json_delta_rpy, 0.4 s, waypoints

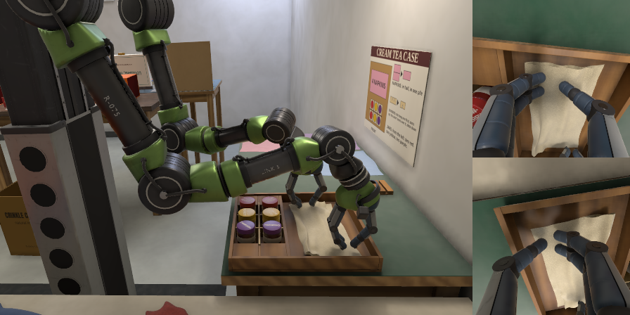R 599 -147 37, -10 -1 -100, -99 4 10, 9, tips 0 -14 146, 12 12 147, -12 12 147. L 526 45 36, 1 -1 -100, 100 3 1, 20, tips 0 20 146, 12 -17 146, -12 -17 146. Base. Camera 411 -785 487, -8 93 -35, 100 7 -5

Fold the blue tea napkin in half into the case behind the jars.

{"right": {"position": {"x": 0.1, "y": 0.0, "z": 3.7}, "rotation": {"roll": 0.0, "pitch": 0.1, "yaw": 0.0}, "grip": 0.06, "thumb": {"thumb_x": 0.0, "thumb_y": 1.1, "thumb_z": -0.5}, "index": {"index_x": 0.0, "index_y": -0.4, "index_z": 0.2}, "middle": {"middle_x": 0.0, "middle_y": 0.4, "middle_z": 0.1}}, "left": {"position": {"x": 0.1, "y": 0.2, "z": 3.9}, "grip": 0.20, "thumb": {"thumb_x": 0.0, "thumb_y": 1.1, "thumb_z": 0.0}, "index": {"index_x": 0.0, "index_y": -3.9, "index_z": 0.0}, "middle": {"middle_x": 0.0, "middle_y": -4.0, "middle_z": 0.0}}, "base": {"forward": -0.1, "left": 0.0, "turn_left": 0.0}}
